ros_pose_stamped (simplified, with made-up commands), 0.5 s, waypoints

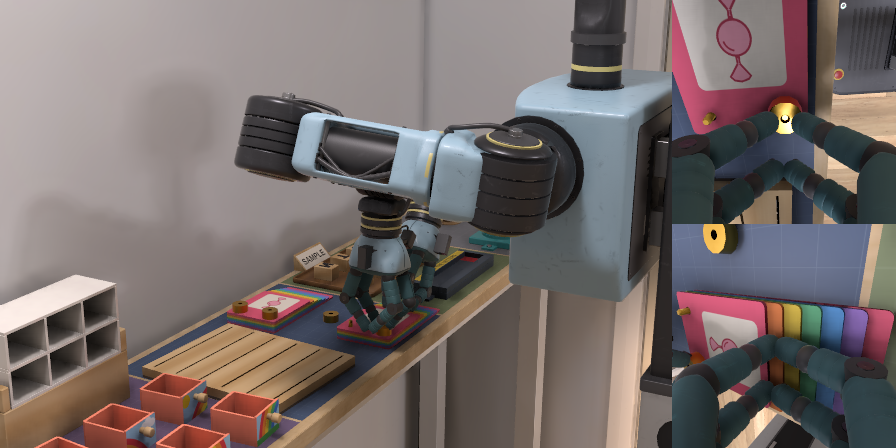R 379 -131 842, 1 54 -84, 1 -84 -54, 0, tips 19 -10 131, 19 1 127, -19 -2 126, -19 -14 130. L 355 -3 860, 0 8 -100, -100 8 0, 8, tips 18 12 128, 19 -11 129, -19 -7 126, -19 7 126. Base. Camera -336 1298 1455, 48 -83 -29, -87 -50 -1
right_pose: {position: {x: 0.3794, y: -0.1309, z: 0.8417}, orientation: {x: -0.960, y: -0.002, z: -0.005, w: 0.280}}
right_gripper: {position: 0.0000}
right_thumb: {thumb_x: 0.0187, thumb_y: -0.0095, thumb_z: 0.1307}
right_index: {index_x: 0.0186, index_y: 0.0013, index_z: 0.1265}
right_middle: {middle_x: -0.0186, middle_y: -0.0020, middle_z: 0.1257}
right_ring: {ring_x: -0.0186, ring_y: -0.0145, ring_z: 0.1304}
left_pose: {position: {x: 0.3548, y: -0.0031, z: 0.8603}, orientation: {x: -0.679, y: 0.733, z: 0.030, w: 0.029}}
left_gripper: {position: 0.0075}
left_thumb: {thumb_x: 0.0184, thumb_y: 0.0125, thumb_z: 0.1282}
left_index: {index_x: 0.0186, index_y: -0.0113, index_z: 0.1287}
left_middle: {middle_x: -0.0186, middle_y: -0.0071, middle_z: 0.1262}
left_ring: {ring_x: -0.0186, ring_y: 0.0072, ring_z: 0.1260}
base: {forward: 0.0000, left: 0.0000, turn_left: 0.000}

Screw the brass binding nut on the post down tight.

right_pose: {position: {x: 0.3785, y: -0.1304, z: 0.8342}, orientation: {x: -0.961, y: -0.003, z: -0.001, w: 0.277}}
right_thumb: {thumb_x: 0.0187, thumb_y: -0.0046, thumb_z: 0.1289}
right_index: {index_x: 0.0186, index_y: 0.0030, index_z: 0.1278}
right_middle: {middle_x: -0.0186, middle_y: 0.0012, middle_z: 0.1273}
right_ring: {ring_x: -0.0186, ring_y: -0.0069, ring_z: 0.1277}
left_pose: {position: {x: 0.3548, y: -0.0045, z: 0.8716}, orientation: {x: -0.685, y: 0.728, z: 0.032, w: 0.028}}
left_gripper: {position: 0.0356}
left_thumb: {thumb_x: 0.0184, thumb_y: 0.0258, thumb_z: 0.1310}
left_index: {index_x: 0.0186, index_y: -0.0252, index_z: 0.1307}
left_middle: {middle_x: -0.0186, middle_y: -0.0268, middle_z: 0.1307}
left_ring: {ring_x: -0.0186, ring_y: 0.0277, ring_z: 0.1310}
